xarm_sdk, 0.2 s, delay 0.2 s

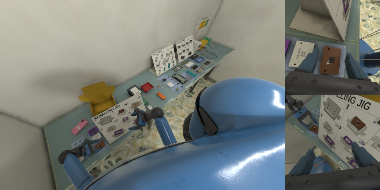R 357 -89 1067, 39 62 -68, 85 -53 0, 94. L 383 215 871, 13 -63 -77, -98 -19 0, 68. Base. Camera 95 -35 1732, 53 -28 -80, -47 -88 0
right.set_servo_cartesian([357.0, -88.7, 1067.4, -179.9, -47.2, 58.2])
right.set_gripper_position(850)
left.set_servo_cartesian([383.3, 215.2, 870.6, -179.8, -39.8, -78.9])
left.set_gripper_position(615)
base.move(0.0, 0.0, 0.0)

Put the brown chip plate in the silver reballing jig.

right.set_servo_cartesian([357.2, -88.6, 1067.3, -179.9, -47.2, 58.2])
left.set_servo_cartesian([382.8, 215.2, 852.8, -179.9, -39.8, -78.8])
base.move(-0.1, 0.0, 0.0)
